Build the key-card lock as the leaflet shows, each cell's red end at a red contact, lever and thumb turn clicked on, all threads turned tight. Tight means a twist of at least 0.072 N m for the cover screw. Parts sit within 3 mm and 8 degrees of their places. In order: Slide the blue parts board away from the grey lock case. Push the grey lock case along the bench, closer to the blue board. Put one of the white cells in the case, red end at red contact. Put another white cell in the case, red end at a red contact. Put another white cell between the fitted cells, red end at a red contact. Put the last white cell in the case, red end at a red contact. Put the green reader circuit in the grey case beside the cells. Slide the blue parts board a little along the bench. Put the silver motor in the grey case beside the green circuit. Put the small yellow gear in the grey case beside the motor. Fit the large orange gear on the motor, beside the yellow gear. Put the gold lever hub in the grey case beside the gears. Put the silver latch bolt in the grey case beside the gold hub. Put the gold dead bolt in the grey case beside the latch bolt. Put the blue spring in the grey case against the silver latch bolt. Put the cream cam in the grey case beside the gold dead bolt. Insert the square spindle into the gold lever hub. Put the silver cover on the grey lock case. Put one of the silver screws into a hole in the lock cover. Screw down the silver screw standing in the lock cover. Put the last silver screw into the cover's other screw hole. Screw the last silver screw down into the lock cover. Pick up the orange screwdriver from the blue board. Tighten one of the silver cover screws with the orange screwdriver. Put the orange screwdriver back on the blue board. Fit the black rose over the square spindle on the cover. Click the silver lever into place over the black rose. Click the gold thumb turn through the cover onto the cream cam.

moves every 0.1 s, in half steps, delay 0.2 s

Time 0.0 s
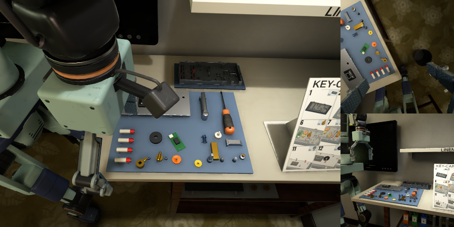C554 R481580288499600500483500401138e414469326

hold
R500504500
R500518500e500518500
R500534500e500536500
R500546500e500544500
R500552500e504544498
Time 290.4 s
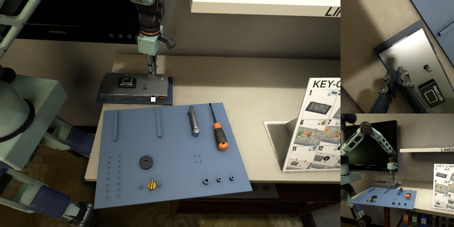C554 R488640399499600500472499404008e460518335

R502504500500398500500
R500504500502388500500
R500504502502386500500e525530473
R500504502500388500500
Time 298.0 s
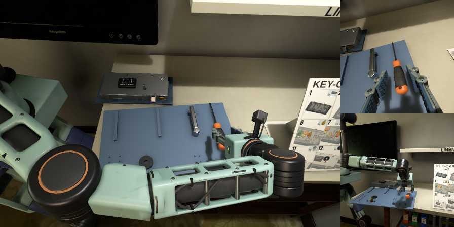C554 R548636328493571570599500511050e466579272

R502540494
R502538498
R500528500
R500516500500500500500
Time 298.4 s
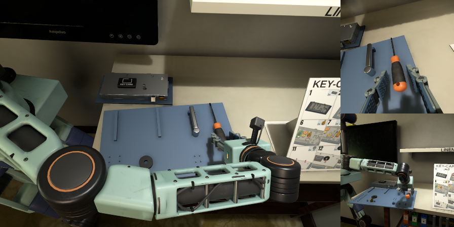C554 R549643327492571570599500512050e467582273

hold
R500502500
R500500500500500500460
R500500500500500500460
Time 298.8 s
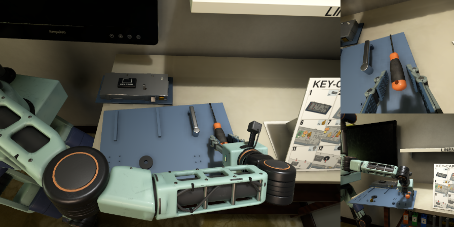C554 R549646327492571570599500512050e468584274

R500500500500500500460
R500500500500500500460
R500500500500500500467
hold
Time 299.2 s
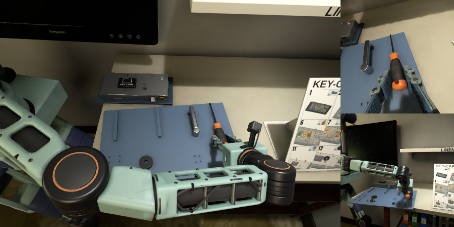C554 R549646327492571570599500512033e468584274

hold
hold
R500490500
R500474500
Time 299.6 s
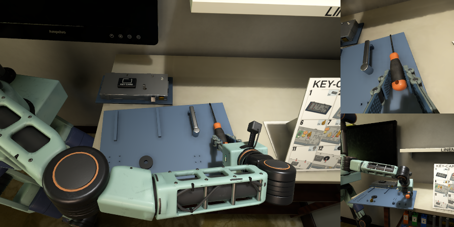C554 R549646327492571570599500512032e468584274

R500450500
R500432500e496470492
R500424500e498466498
R500426500e500468500
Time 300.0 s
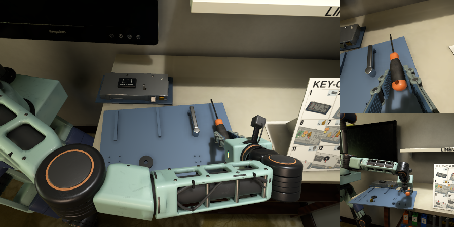C554 R549638327492571570599500512032e467580273

R500446500
R500468500
R500484500
hold
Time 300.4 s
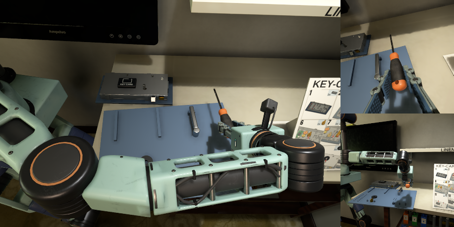C554 R549625327492571570599500512032e467574273

hold
hold
B496499500
B483497500
B468495500
